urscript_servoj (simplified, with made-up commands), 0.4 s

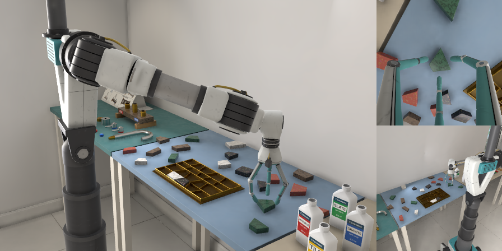R joints 69 35 -95 83 74 -71 -57, 620 -197 40, 0 0 -100, -32 95 0, 68, tips 0 -40 199, 35 20 200, -35 21 200. Torso joints 490. Base. Camera -234 -1247 752, 43 85 -31, 89 -45 0
servoj([1.2026, 0.6022, -1.6583, 1.4413, 1.2857, -1.2456, -0.9982])
rq_move(155)
set_thumb([0.000, -0.040, 0.199])
set_index([0.035, 0.020, 0.200])
set_middle([-0.035, 0.021, 0.200])
set_torso([0.490])
set_base([0.000, 0.000, 0.0000])

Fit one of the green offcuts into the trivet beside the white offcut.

servoj([1.1756, 0.5796, -1.6624, 1.3956, 1.2729, -1.2182, -1.0138])
rq_move(177)
set_thumb([0.000, -0.032, 0.199])
set_index([0.028, 0.017, 0.200])
set_middle([-0.028, 0.016, 0.200])
set_base([0.000, 0.000, 0.0001])
